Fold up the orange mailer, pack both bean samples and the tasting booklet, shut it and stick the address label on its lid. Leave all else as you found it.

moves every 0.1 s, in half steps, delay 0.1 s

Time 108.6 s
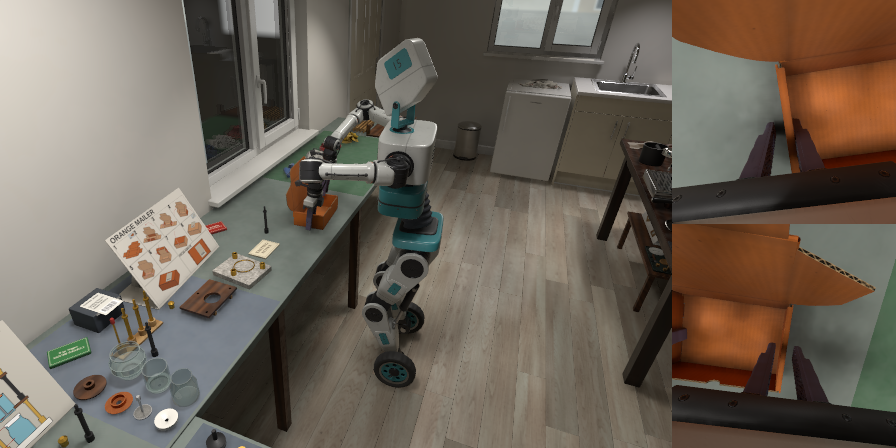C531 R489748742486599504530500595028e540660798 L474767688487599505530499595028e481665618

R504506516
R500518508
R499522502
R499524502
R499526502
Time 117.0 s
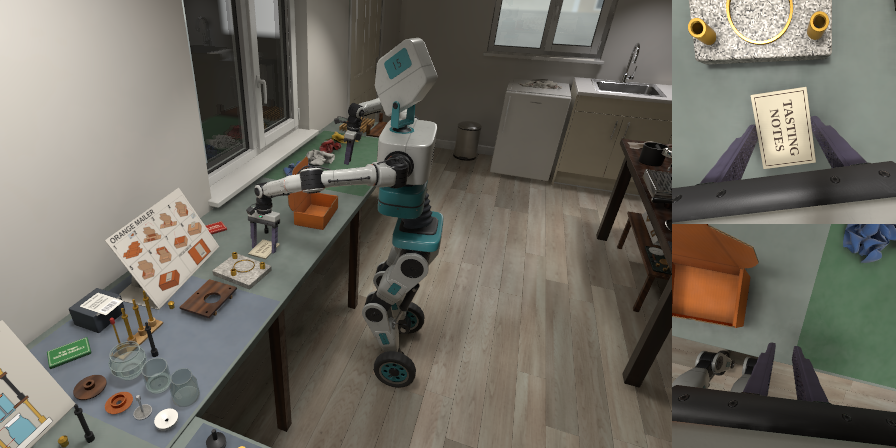C531 R518718766487599504527500596028e581654816 L428767642495599487408500538085e483668606

hold
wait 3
L501462498
L500418500
L499392502500500500500
L504392501
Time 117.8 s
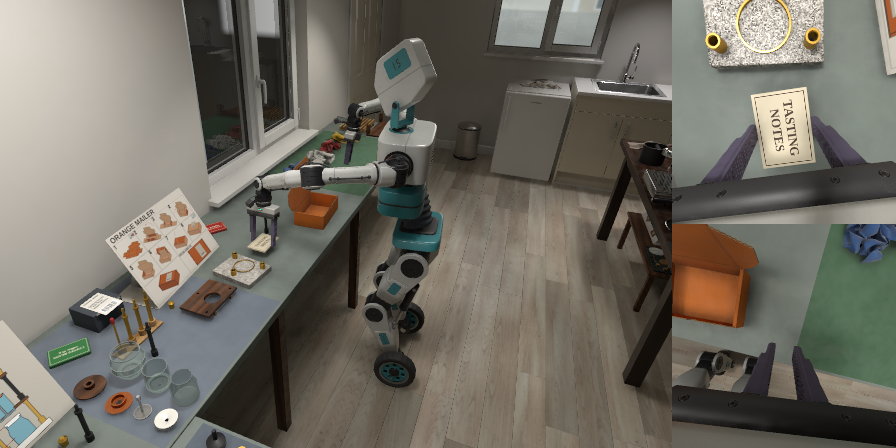C531 R518718766487599504527500596028e581654816 L428753642494599487408499538085e484661603

L505396504
L513402506499502498500
L533424509501512498500
L552452515502522499500e519462472
L568480518501530496500e517478470
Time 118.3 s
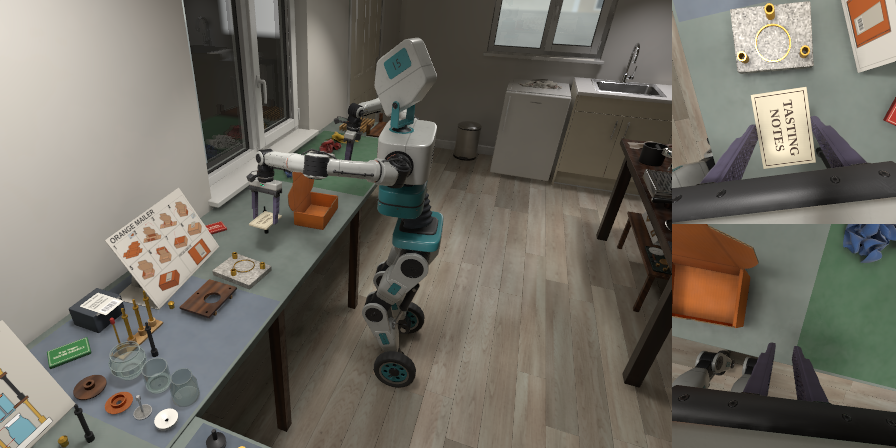C531 R518718766487599504527500596028e581654816 L433731644494599488410500544085e487651599

L579498523502534494500e516490467
L583508522504534495500e516494467
R500500500 L585510523503534497500
L584510526503536497500
L580510532504536495500
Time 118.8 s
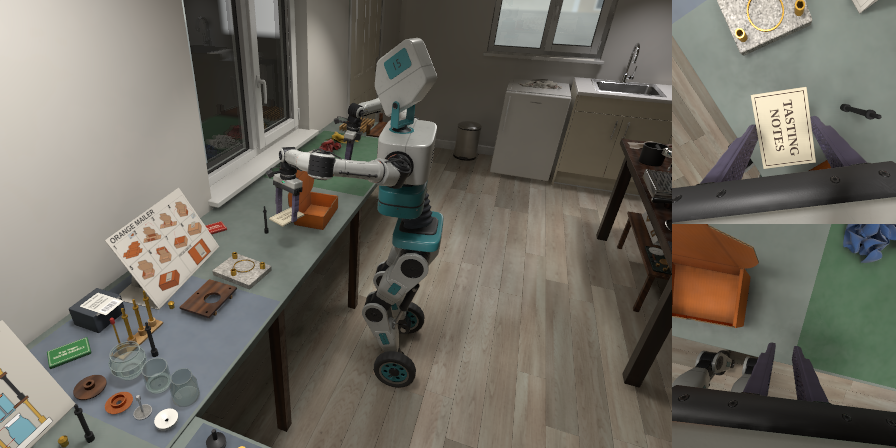C531 R518718766487599503527500596028e581654816 L455731650493599492429500571085e492647590

L572510540504536495500
L563510549503534497500
L552510559501534498500
L543510569500536500500e480490555
L533508578501536502500
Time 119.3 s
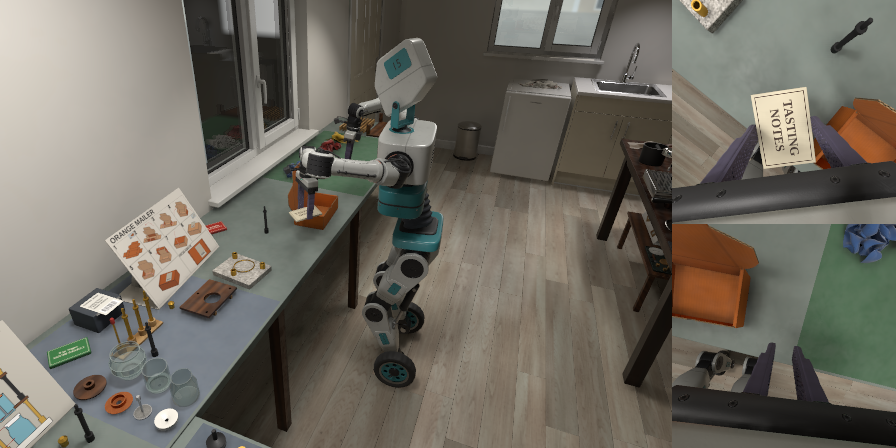C531 R518718766487599504527500596028e581654816 L472734663493600496457500590085e491647593

L526506583501536502500
L523508586501536502500
L522508588501536504500
L524508588501536504500
L525508586501534502500e494502577
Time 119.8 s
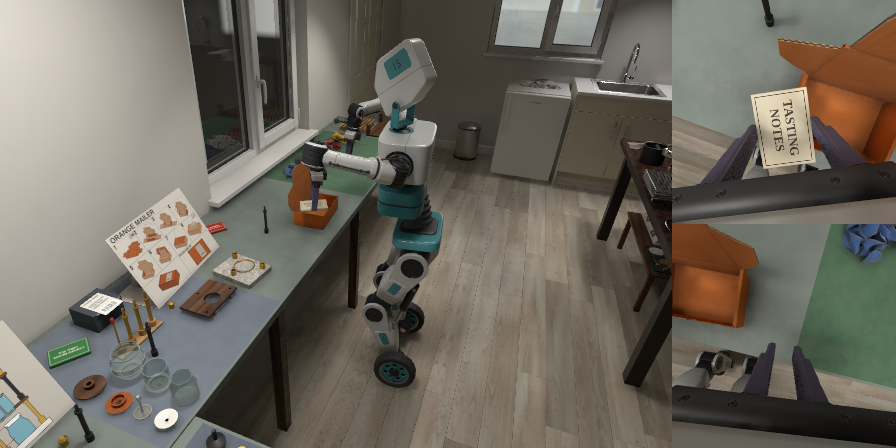C531 R518718766487599504527500596028e581654816 L479736687489599499491500600085e485647613

L523508586501534502500
L522506588501536502500
L522508588501536502500
L522508581501532502500
L515504550501520502500
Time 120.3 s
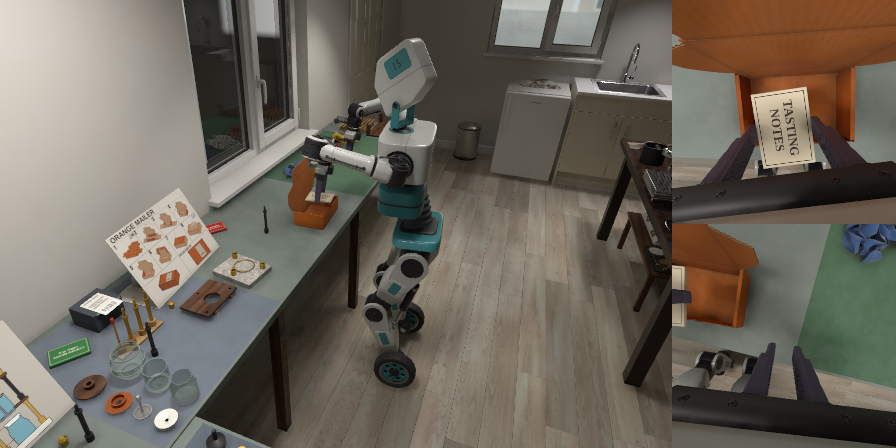C531 R518718766487599504527500596028e581654816 L486738711488599503524500597085e484649636

hold
hold
hold
hold
hold
L480526505
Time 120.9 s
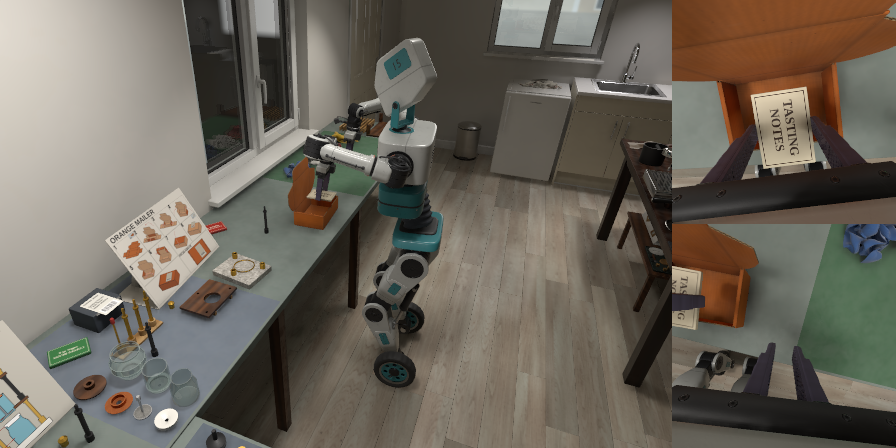C531 R518718766487599504527500596028e581654816 L487738715487599504530500595085e485651641

L463552512
L468568511
L479570507
L491574502
L498572501
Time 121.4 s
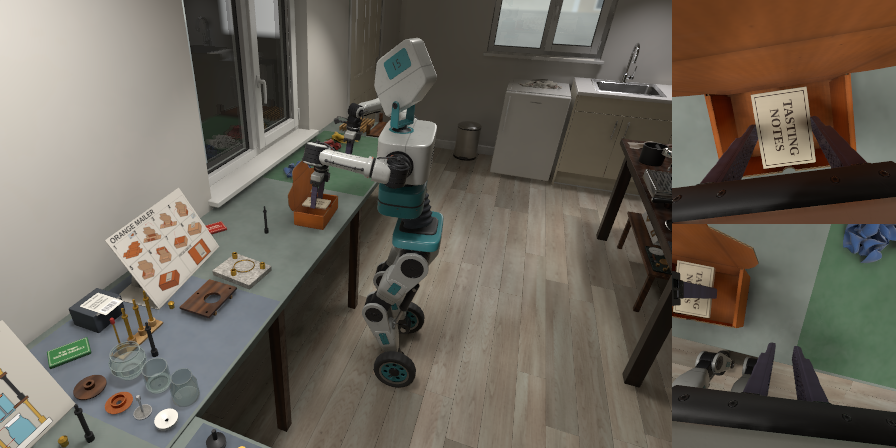C531 R518718766487599504527500596028e581654816 L480752717488599504530500595085e484660644

L500560500e502526513
L500544500e503516511
Re499494498 L500524500e499512504
L500508500500500500514
hold
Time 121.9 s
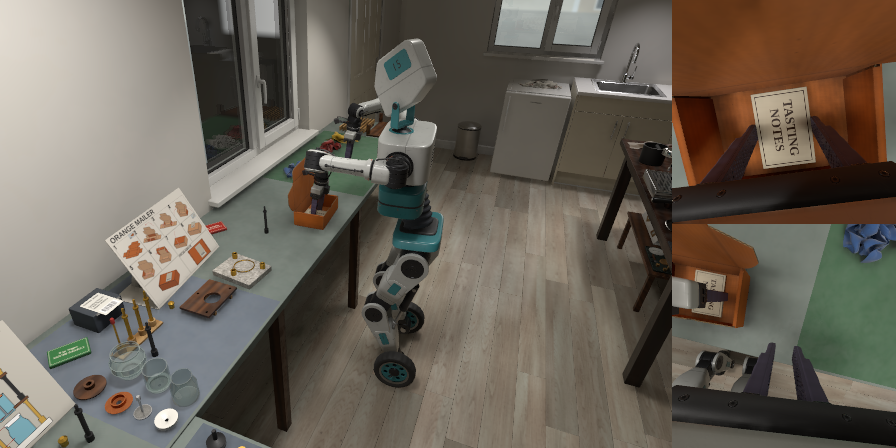C531 R518718766487599504527500596028e581653816 L480766717487599504530500595085e485667647

hold
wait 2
L500500500
hold
hold
L507456498501500502500
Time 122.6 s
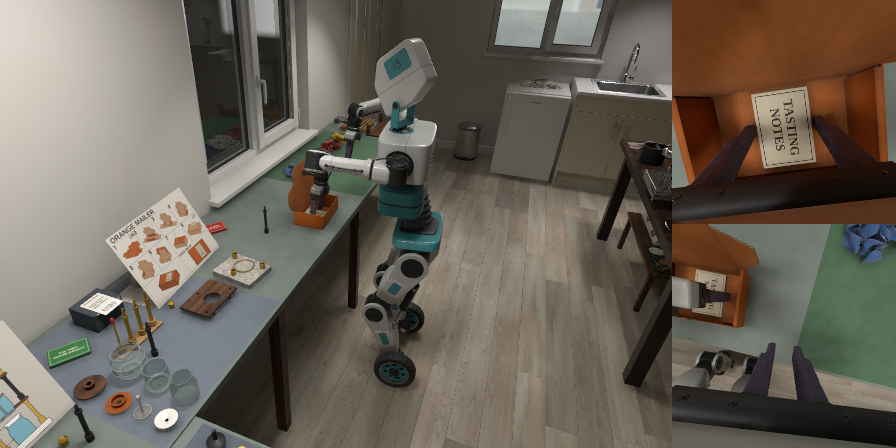C531 R518718766487599504527500596028e581653816 L480766717487599504530500595099e485667647

L511414497
L511396497501500504500
L510400493
L511404478499500502500
L508412459
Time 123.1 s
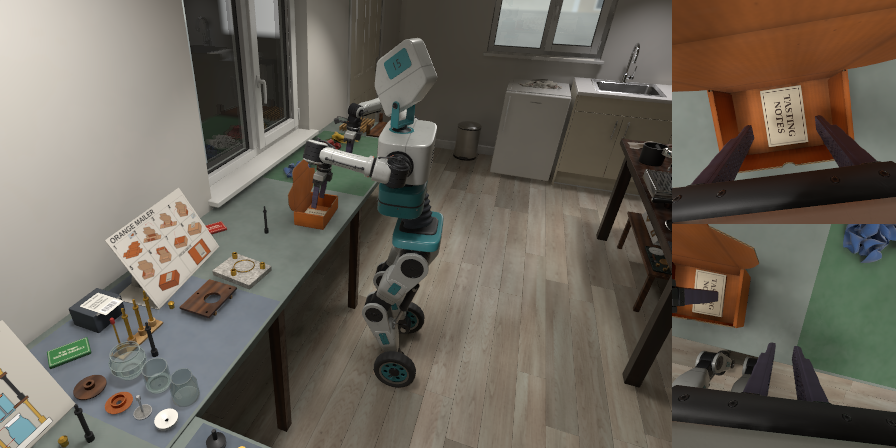C531 R518718766487599504527500596028e581653816 L483746716484599505530500595099e485654642

L505422439
L503432426499498498500
L502436421
L500438421e514464417
L500438421e520464416
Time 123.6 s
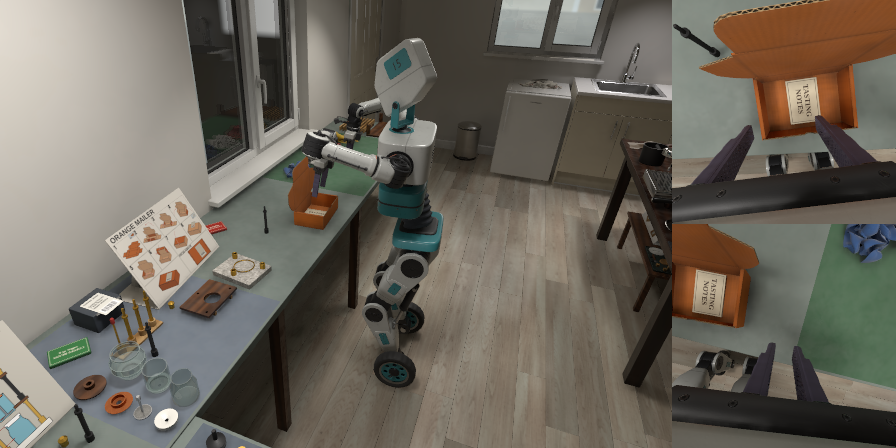C531 R518718766487599503527500596028e581653816 L484723697484599506529499596099e487640618

L501436419499498498500
L501436419
L501438419497498497500
L500438421
L500436421
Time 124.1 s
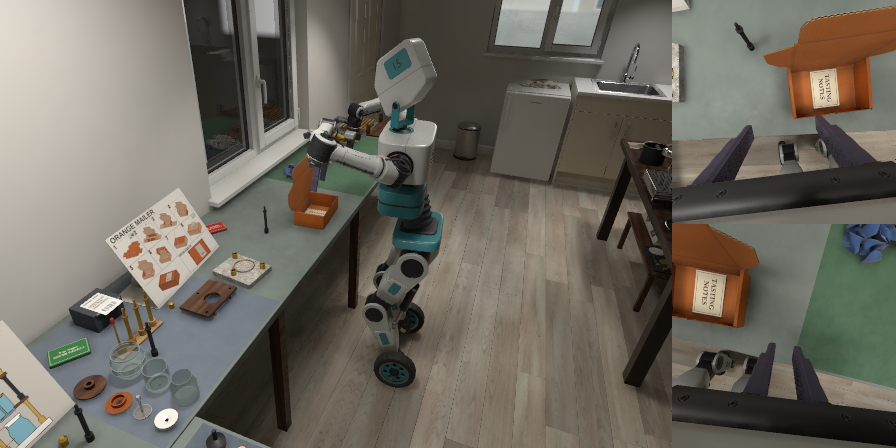C531 R518718766487599503527500596028e581653816 L485707678485599505528499596099e493636599

L501436419499498498500
L501436419e542498433
L501436419e544498440
L501442425497498497500
L501466454
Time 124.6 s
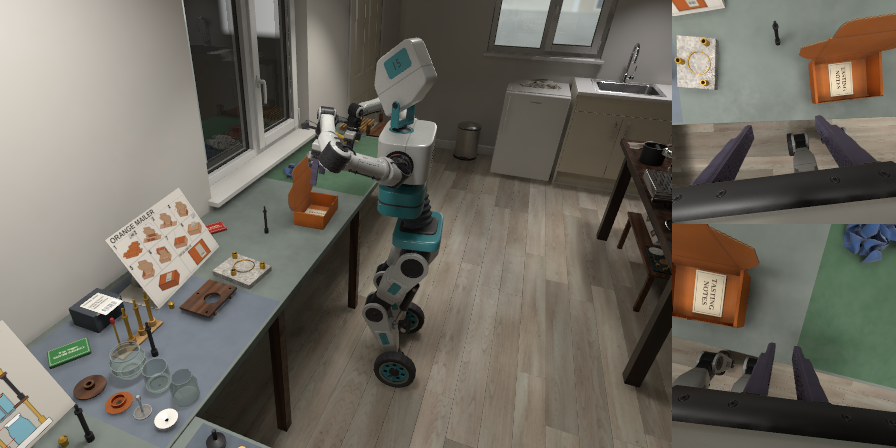C531 R518718766487599503527500596028e581653816 L485689656486599505527499596099e505635579

L498488485
hold
hold
B500500499
B502500492
